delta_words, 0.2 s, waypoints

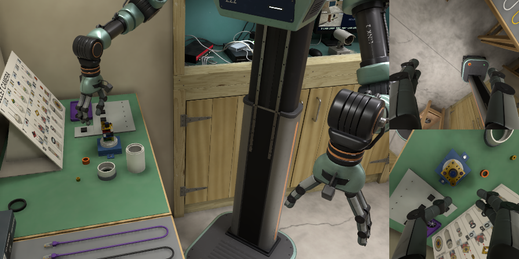R -322 657 1136, -1 100 -1, -47 -1 -88, 46, tips 0 -12 142, 12 51 147, -12 50 146. L 271 538 544, 0 100 0, -82 0 58, 126, tips 0 75 145, 12 -74 147, -12 -74 147. Base. Camera 1627, 1 53 85, 100 -3 0

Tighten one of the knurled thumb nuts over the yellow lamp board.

R right 3 down 2 away 1 tipnear 1 close 2t500483488i500479484m500479485 L right 0 B500500500
